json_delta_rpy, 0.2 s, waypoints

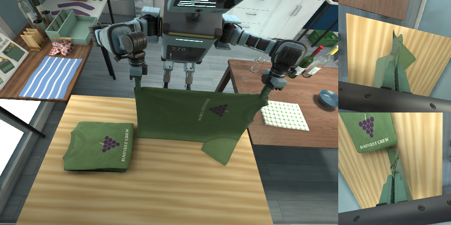R 561 -264 316, 27 1 -96, -96 0 -27, 3. L 557 356 315, 26 -1 -97, 97 -1 26, 4. Base. Camera 1042 -156 890, -52 6 -85, -2 100 9

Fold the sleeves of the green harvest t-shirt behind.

{"right": {"position": {"x": -14.7, "y": -0.2, "z": 24.4}, "rotation": {"roll": -0.2, "pitch": -2.7, "yaw": 0.0}, "grip": 0.01}, "left": {"position": {"x": -15.3, "y": 0.2, "z": 25.4}, "rotation": {"roll": 0.2, "pitch": -2.8, "yaw": 0.0}, "grip": 0.01}}
